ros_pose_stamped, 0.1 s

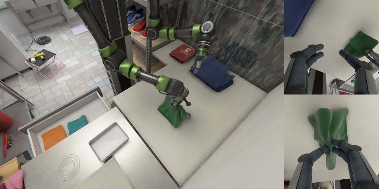R 540 44 977, 1 0 -100, -10 -99 0, 2, tips 0 -13 144, 12 6 146, -12 6 146. L 460 275 1083, 10 -11 -99, 56 -82 15, 40, tips 0 29 145, 12 -28 147, -12 -28 146. Base. Camera 757 -376 1710, -46 33 -82, 61 80 -2
right_pose: {position: {x: 0.5404, y: 0.0437, z: 0.9770}, orientation: {x: 0.999, y: -0.050, z: 0.003, w: 0.000}}
right_gripper: {position: 0.0016}
right_thumb: {thumb_x: 0.0000, thumb_y: -0.0126, thumb_z: 0.1439}
right_index: {index_x: 0.0115, index_y: 0.0064, index_z: 0.1456}
right_middle: {middle_x: -0.0115, middle_y: 0.0058, middle_z: 0.1456}
left_pose: {position: {x: 0.4595, y: 0.2750, z: 1.0826}, orientation: {x: 0.953, y: 0.295, z: 0.034, w: 0.067}}
left_gripper: {position: 0.0399}
left_thumb: {thumb_x: 0.0000, thumb_y: 0.0289, thumb_z: 0.1451}
left_index: {index_x: 0.0115, index_y: -0.0284, index_z: 0.1465}
left_middle: {middle_x: -0.0115, middle_y: -0.0279, middle_z: 0.1462}
base: {forward: 0.0000, left: 0.0000, turn_left: 0.000}

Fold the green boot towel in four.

right_pose: {position: {x: 0.5354, y: 0.0404, z: 1.0123}, orientation: {x: 0.999, y: -0.046, z: 0.003, w: 0.000}}
right_gripper: {position: 0.0000}
right_thumb: {thumb_x: 0.0000, thumb_y: 0.0093, thumb_z: 0.1325}
right_index: {index_x: 0.0115, index_y: -0.0109, index_z: 0.1372}
right_middle: {middle_x: -0.0115, middle_y: -0.0119, middle_z: 0.1364}
left_pose: {position: {x: 0.4592, y: 0.2748, z: 1.0827}, orientation: {x: 0.953, y: 0.295, z: 0.034, w: 0.067}}
left_gripper: {position: 0.0397}
left_thumb: {thumb_x: 0.0000, thumb_y: 0.0288, thumb_z: 0.1451}
left_index: {index_x: 0.0115, index_y: -0.0288, index_z: 0.1464}
left_middle: {middle_x: -0.0115, middle_y: -0.0278, middle_z: 0.1462}
base: {forward: 0.0000, left: 0.0001, turn_left: 0.000}
